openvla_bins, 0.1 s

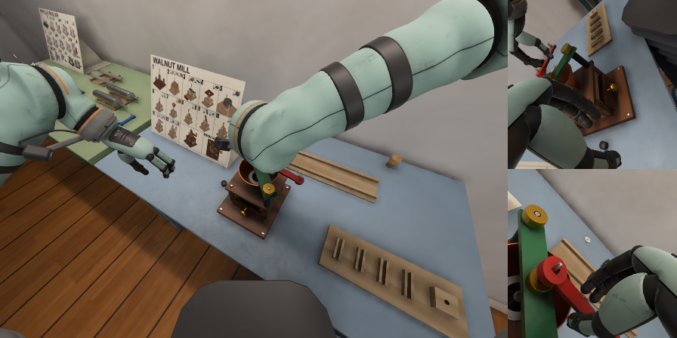R 53 -8 402, 1 60 80, 50 -70 51, 23, tips 13 22 105, 18 57 105, 3 57 106. L -225 7 387, 0 60 80, -100 -7 5, 37, tips 13 -14 104, 18 -64 105, 4 -64 105. Base. Head 0 43. Camera 515, 0 -60 -80

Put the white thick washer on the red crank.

128 125 125 128 128 128 74 128 128 128 128 128 128 128 128 128 128 128 128 128 128 128 118 128 128 128 128 128 128 128 128 128 128 128 128 128 128
